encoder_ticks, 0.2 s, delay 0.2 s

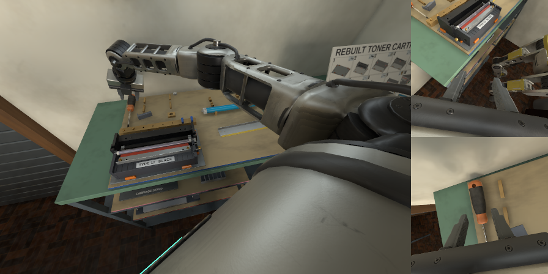R joints 83 12 -86 46 -108 61 -116, 688 -95 74, 46 12 -88, -38 -87 -31, 44. L joints 74 87 -75 119 -51 67 113, 340 236 150, 0 -71 -70, -100 0 0, 50. Torso joints 392. Base. Head -38 51. Camera 100 -46 419, 50 -38 -78, -61 -79 0
2995,2183,1073,2573,825,2744,728,44,2891,3040,1191,3403,1472,2815,3335,50,392,0,0,2048,1620,2631

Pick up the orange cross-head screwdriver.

2983,2157,1071,2530,822,2728,720,39,2891,3040,1191,3402,1473,2815,3334,50,392,0,0,2048,1621,2631
